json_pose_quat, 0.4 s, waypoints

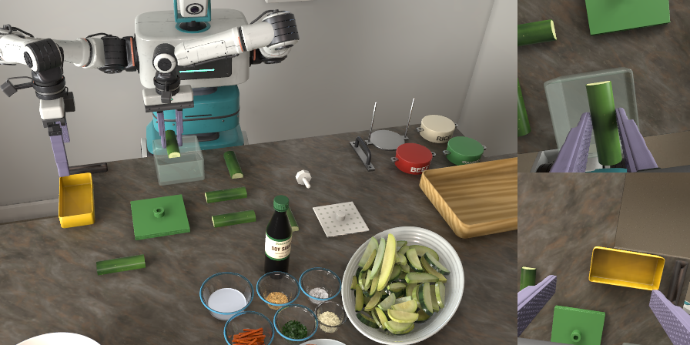R 460 -354 212, 0 -1 -100, -100 -7 0, 128. L 292 -91 106, 0 0 -100, 6 -100 0, 33. Base. Camera 1623 -128 1022, -77 17 -61, 19 98 3
{"right": {"position": [0.460, -0.354, 0.212], "rotation": [0.002, 0.732, -0.681, 0.002], "gripper": 0.128}, "left": {"position": [0.292, -0.091, 0.106], "rotation": [0.002, -0.999, -0.032, 0.002], "gripper": 0.033}, "base": [0.000, 0.000, 0.000]}

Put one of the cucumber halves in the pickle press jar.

{"right": {"position": [0.460, -0.352, 0.211]}, "left": {"position": [0.294, -0.098, 0.107], "rotation": [-0.002, -0.999, -0.032, 0.000], "gripper": 0.030}}
